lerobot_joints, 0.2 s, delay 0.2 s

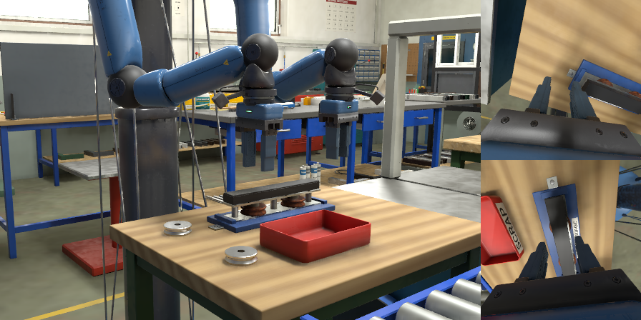R joints -29 5 104 0 -110 -61, 413 -26 1001, 0 0 -100, -100 0 0, 49. L joints -2 -1 112 0 -111 -166, 418 207 1001, 0 -1 -100, 21 -98 0, 36. Torso joints 845. Base. Camera 1235 -699 1191, -78 60 -17, 61 80 0
{"right_j1.pos": -29.5, "right_j2.pos": 5.4, "right_j3.pos": 104.4, "right_j4.pos": 0.1, "right_j5.pos": -110.0, "right_j6.pos": -60.6, "right_grip.pos": 52, "left_j1.pos": -1.6, "left_j2.pos": -1.4, "left_j3.pos": 112.5, "left_j4.pos": 0.2, "left_j5.pos": -111.1, "left_j6.pos": -166.1, "left_grip.pos": 38, "t1.pos": 845.0, "forward.pos": 0.0, "left.pos": 0.0, "turn_left.pos": 0.0}

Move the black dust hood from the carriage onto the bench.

{"right_j1.pos": -29.6, "right_j2.pos": 5.8, "right_j3.pos": 104.7, "right_j4.pos": 0.0, "right_j5.pos": -110.7, "right_j6.pos": -60.5, "right_grip.pos": 52, "left_j1.pos": -1.5, "left_j2.pos": -1.0, "left_j3.pos": 112.8, "left_j4.pos": 0.2, "left_j5.pos": -111.9, "left_j6.pos": -166.2, "left_grip.pos": 38, "t1.pos": 831.5, "forward.pos": -0.1, "left.pos": -0.5, "turn_left.pos": 0.0}
